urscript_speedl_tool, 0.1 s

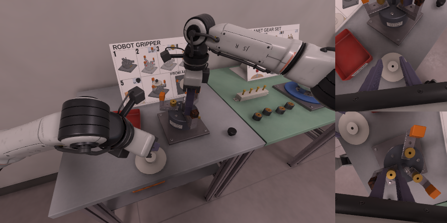R 77 348 387, 0 100 0, 19 0 98, 24. L -60 375 256, 22 86 45, 90 0 -44, 47. Head -1 43. Camera 475, 0 68 73, 100 0 0

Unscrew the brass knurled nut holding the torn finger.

speedl(in_tool([0.000, 0.001, 0.000, 0.07, 0.00, -2.21]), a=5) # right
rq_move(254) # right
speedl(in_tool([0.000, 0.000, 0.000, 0.00, 0.00, 0.00]), a=5) # left
rq_move(162) # left
set_head([0.00, 0.00])
